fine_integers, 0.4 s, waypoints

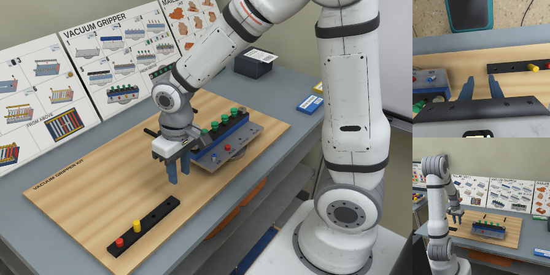R 415 91 91, 0 -2 -100, 0 100 -2, 32. Base. Camera -35 549 680, 50 -62 -60, -78 -63 1
41519,9084,9143,-66,-31415,260,3203,0,0,0

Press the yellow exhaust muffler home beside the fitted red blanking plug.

41542,23156,7453,-65,-31413,99,3203,4,0,0
